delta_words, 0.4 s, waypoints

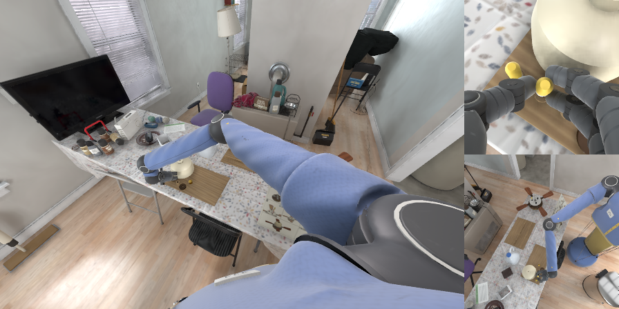R -424 881 642, -6 80 60, 100 0 9, 8, tips 0 -16 176, 15 13 178, -15 16 178. Base. Head -23 46. Camera 1699, 0 72 69, 100 0 0

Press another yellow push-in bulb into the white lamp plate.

R right 11 up 31 tipaway 0 close 8t500506498i500496498m500493498 B500500500 E501500
